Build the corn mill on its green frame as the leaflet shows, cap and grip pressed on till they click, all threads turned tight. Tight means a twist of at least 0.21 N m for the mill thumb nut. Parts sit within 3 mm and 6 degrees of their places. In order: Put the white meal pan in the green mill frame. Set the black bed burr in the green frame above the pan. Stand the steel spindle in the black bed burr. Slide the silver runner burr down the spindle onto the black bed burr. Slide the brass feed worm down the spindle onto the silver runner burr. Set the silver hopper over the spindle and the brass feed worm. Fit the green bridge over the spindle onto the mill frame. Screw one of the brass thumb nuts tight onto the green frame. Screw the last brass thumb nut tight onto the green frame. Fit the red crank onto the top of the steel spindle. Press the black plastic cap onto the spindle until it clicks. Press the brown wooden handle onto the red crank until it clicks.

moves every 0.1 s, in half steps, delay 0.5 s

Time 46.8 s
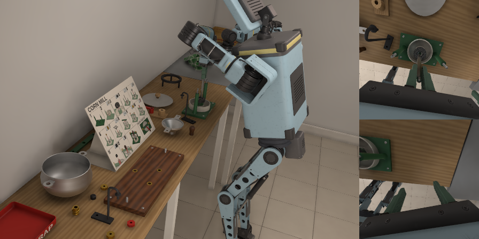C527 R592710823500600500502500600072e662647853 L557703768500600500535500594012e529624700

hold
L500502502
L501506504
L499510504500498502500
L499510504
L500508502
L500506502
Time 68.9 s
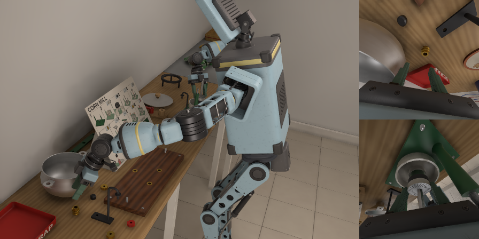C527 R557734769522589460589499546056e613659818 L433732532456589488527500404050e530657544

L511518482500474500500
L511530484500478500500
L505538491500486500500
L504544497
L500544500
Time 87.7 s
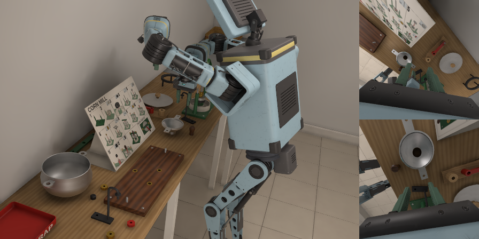C527 R528721713500600500407500537046e569656777 L490673710500600500482500598041e494624633

hold
hold
hold
hold
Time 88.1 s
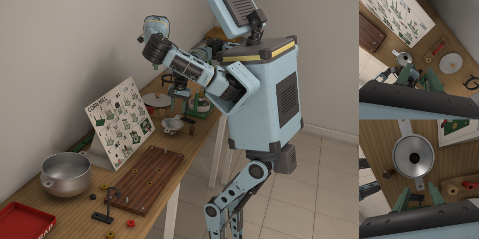C527 R524731710501600500405501531046e567661772 L490673710500600500482500598041e494624633

hold
R500516498
R502532498498502502500
R502538498
R500536500
R500530500
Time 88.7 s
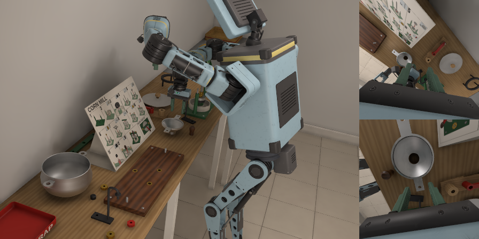C527 R523731711500600500405500532046e567661772 L490673710500600500482500598041e494623633

R500522500
R500512500
hold
hold
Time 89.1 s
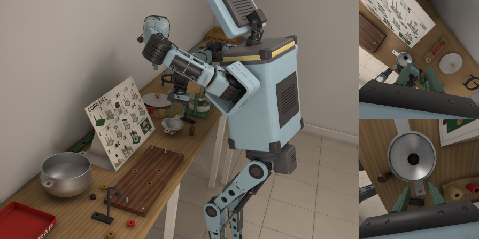C527 R524737710499600500405500533046e568665772 L490673710500600500482500598041e494624633

hold
hold
hold
hold
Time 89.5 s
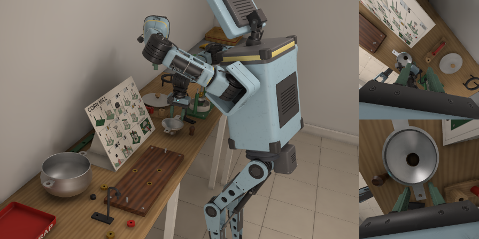C527 R524741710499600500405500532046e568668771 L490673710500600500482500598041e494623633

R500500500500500500460
R500500500500500500460
R500500500500500500460
R500500500500500500471
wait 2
R500494500
R500486500
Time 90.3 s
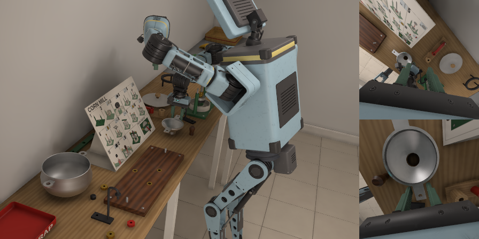C527 R524741710499600500405500532037e568668771 L490673710500600500482500598041e494623633

R500476500
R500468500
R502458502e499470506
R509448505
R518434511
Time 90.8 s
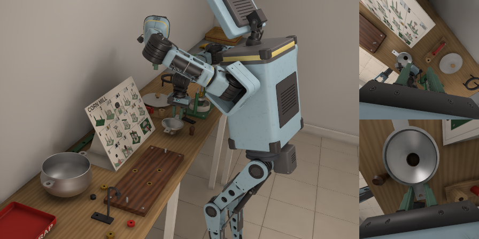C527 R524741710499600500405500532026e568667771 L490673710500600500482500598041e494624633

R529422517
R537414524
R543410527500500498500
R545410527e529444538
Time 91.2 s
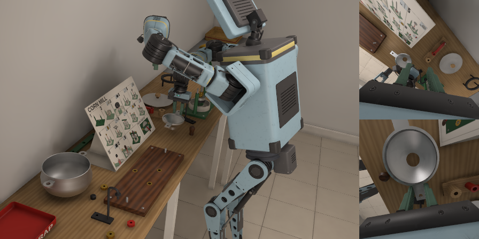C527 R524733711499600500405499532026e568663772 L490673710500600500482500598041e494624633

R545412529
R547418535
R549424546
R551438560
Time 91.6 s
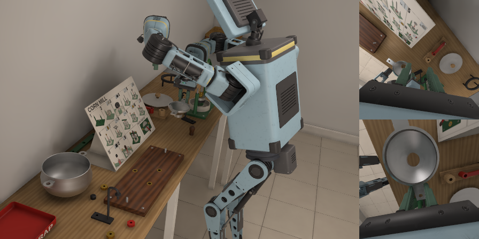C527 R531716715499600500405499532026e571654779 L490673710500600500482500598041e494624633

R551454572
R550472581e576488564
R549486587e584498565
R546496592500502500500e587508560
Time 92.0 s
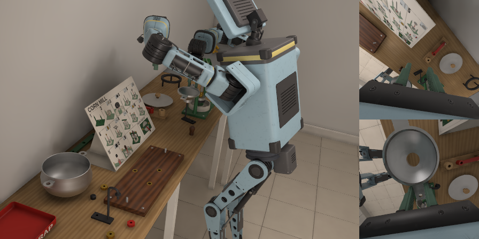C527 R541697722499600500405499532026e578643788 L490673710500600500482500598041e494623633

R542500594e590512554
R536500593
R529498597
R518498594
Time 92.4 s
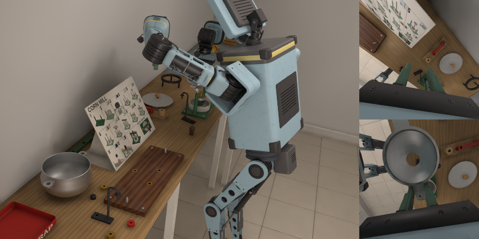C527 R552688738499600500405499532026e592639800 L490673710500600500482500598041e494623633

R505498590
R498502582498500500500
R496504570
R495508554
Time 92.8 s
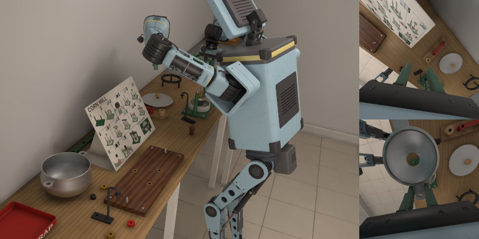C527 R561688758499600500406499533026e612641812 L490673710500600500482500598041e494624633

R496514537
R497514521e508500501
hold
hold
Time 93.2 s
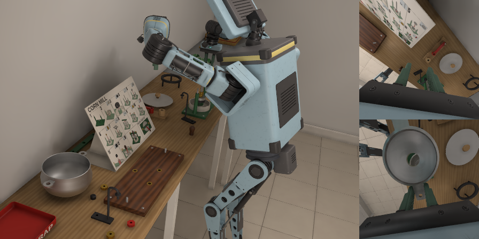C527 R562689777500600499406500533026e626645817 L490673710500600500482500598041e494624633

hold
hold
hold
hold
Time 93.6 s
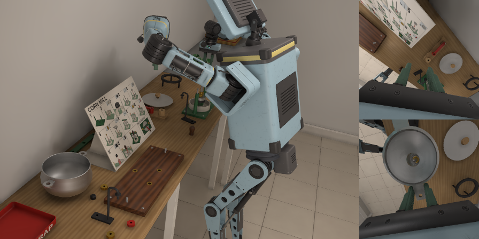C527 R562691785500600500406500533026e630647818 L490673710500600500482500598041e494624633

hold
R504520501500504500500
R507542505500508500500
R505556505
R500560502
R500558498
R500550498
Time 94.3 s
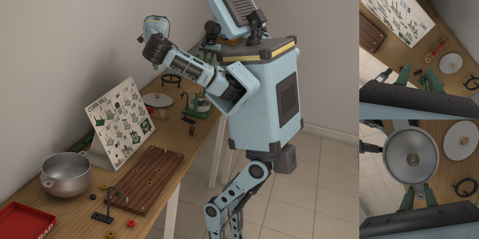C527 R562692785500600500406500533026e630647818 L490673710500600500482500598041e494624633

R500534500
R500522500498500500500
R500510500
hold
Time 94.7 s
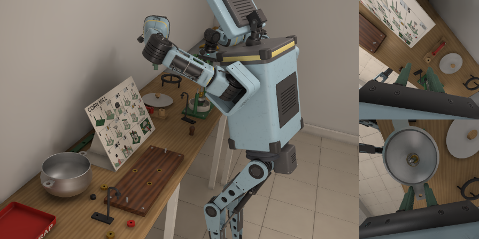C527 R563704785500600500407500536026e632652819 L490673710500600500482500598041e494624633

hold
hold
hold
hold
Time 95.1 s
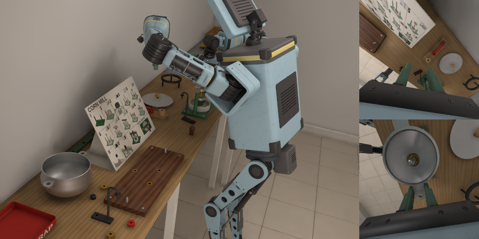C527 R563711785500600500407500536026e632656819 L490673710500600500482500598041e494624633

hold
R500502500
R500504500
R500506498500498502500
R500506498
R500506500
R500506500
R500506500
R500504500
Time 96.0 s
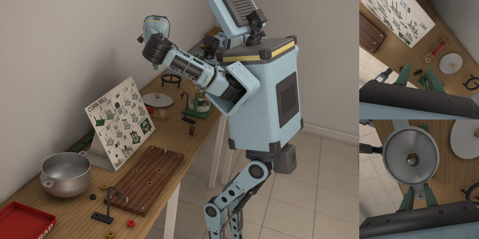C527 R563712785500600500407500536026e632656819 L490673710500600500482500598041e494624633

R500506500
R500508500
R500510500
R500510498e500498500
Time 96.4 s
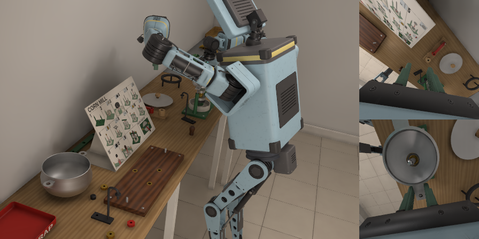C527 R563713785499600500407499536026e632657819 L490673710500600500482500598041e494624633

R500512498
R498510500
R500510500
R500510500
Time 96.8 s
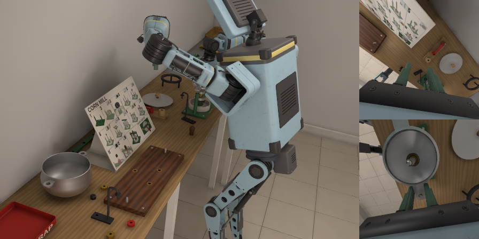C527 R563715785499600500407499536026e632658819 L490673710500600500482500598041e494624633

R500512500
R500510500
R500506500
R500506500
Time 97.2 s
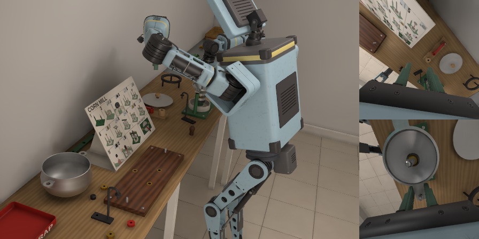C527 R563718785499600500407499536026e632658819 L490673710500600500482500598041e494624633

R500508500
R500500500
hold
hold
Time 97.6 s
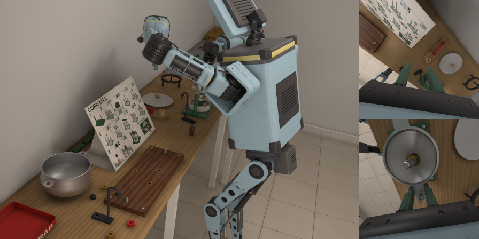C527 R563720785499600500407499536026e632659819 L490673710500600500482500598041e494624633

hold
hold
hold
hold
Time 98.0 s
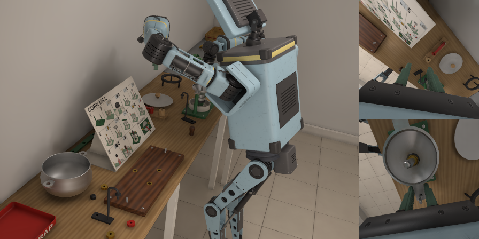C527 R563720785499600500407499535026e632659819 L490673710500600500482500598041e494624633

R500504500
R500506500
R500510500
hold
R500500500
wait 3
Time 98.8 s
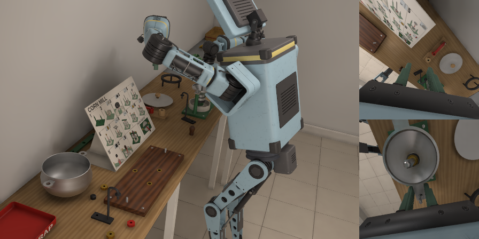C527 R563720785499600500407499535026e632659819 L490673709500600500482500598041e494624633

hold
hold
R500490500
R500478500
R500470498
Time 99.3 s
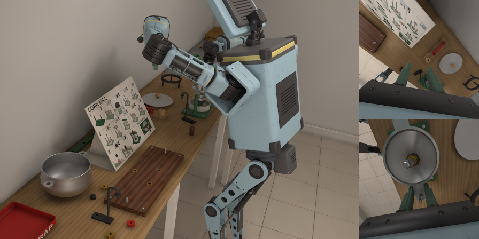C527 R563720785499600500407499535026e632659819 L490673710500600500482500598041e494624633

R500468498
R500470500
R500474500
R500486500
hold
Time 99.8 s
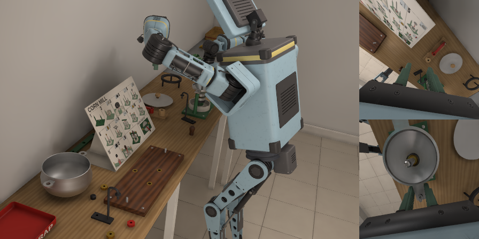C527 R563718785499600500407499536026e632659819 L490673710500600500482500598041e494624633

hold
hold
hold
hold
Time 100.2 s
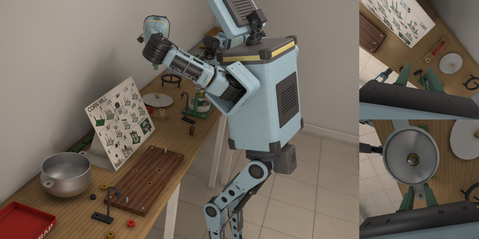C527 R563712785499600500407499536026e632656819 L490673710500600500482500598041e494624633

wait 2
R500504500498502498500
R500506500
R500506498
R500504498
R500506500
R500508500
R500498500
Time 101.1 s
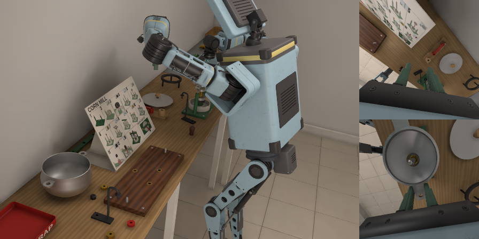C527 R563712785500600500407500536026e632656819 L490673710500600500482500598041e494624633

hold
hold
hold
hold
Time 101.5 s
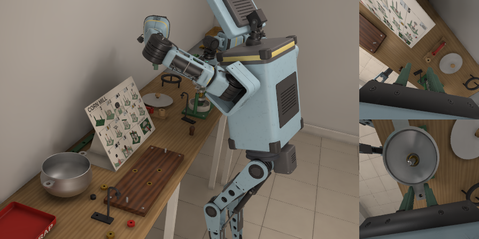C527 R562713785500600499407500536026e632657819 L490673710500600500482500598041e494624633

hold
R500494500
R500490500
hold
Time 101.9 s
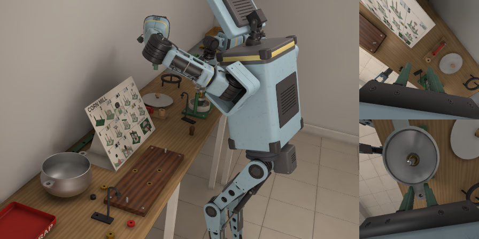C527 R562712785500600499407500536026e632657819 L490673710500600500482500598041e494624633

hold
hold
hold
hold
hold
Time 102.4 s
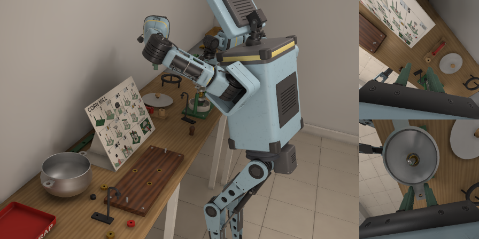C527 R562711785500600499407500536026e632656819 L490673710500600500482500598041e494624633

hold
R500500498500498502500
R500504498
R502506500
R502506500
R500504500
R500504500
R500506500
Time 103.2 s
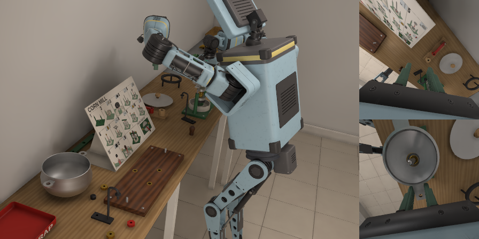C527 R562711785500600499407500536026e632656819 L490673710500600500482500598041e494624633

R500506500
R500508500
R500510500
R500510500
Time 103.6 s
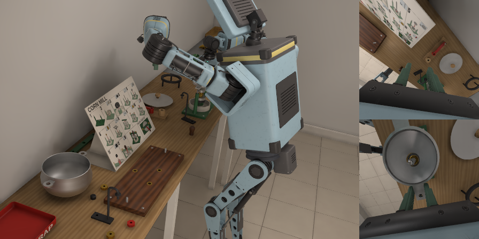C527 R563713785499600500407499536026e632657819 L490673710500600500482500598041e494624633

R500510498
R500510498
R500510500
R500510500
